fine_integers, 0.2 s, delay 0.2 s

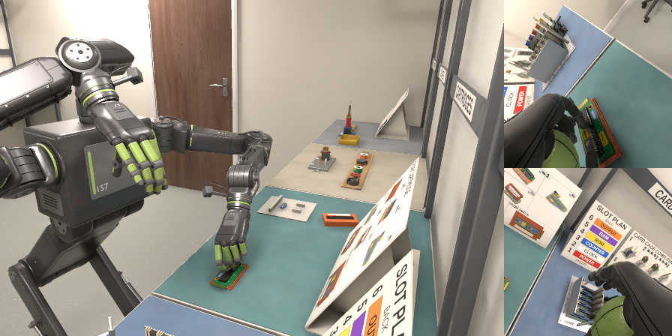R 401 -169 307, 0 0 -100, 100 0 0, 96, tips 15 -12 123, 21 106 124, 4 106 125, -13 107 122, -28 104 102. L 451 53 16, 22 2 -97, -16 99 -1, 19, tips 16 -23 107, 17 -70 108, 6 -44 66, -10 -42 59, -21 -40 54. Base. Camera 908 -569 538, -52 79 -33, 84 55 1
40097,-16862,30716,-22211,-22205,23,9600,1494,-1205,12306,2111,10564,12424,395,10632,12533,-1255,10668,12163,-2815,10435,10223,45055,5304,1579,-2401,29054,81,1913,1638,-2257,10689,1728,-6973,10842,611,-4367,6611,-1002,-4182,5916,-2125,-4015,5354,0,0,0

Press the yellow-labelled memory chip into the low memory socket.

40078,-16854,30726,-22209,-22205,27,9600,1492,-1200,12307,2112,10562,12425,393,10631,12533,-1256,10666,12164,-2816,10434,10224,45212,5280,1076,-2408,29140,12,419,1635,-2553,10588,1784,-6512,10663,612,-4366,6621,-1014,-4185,5851,-2101,-4057,5324,-12,-5,0
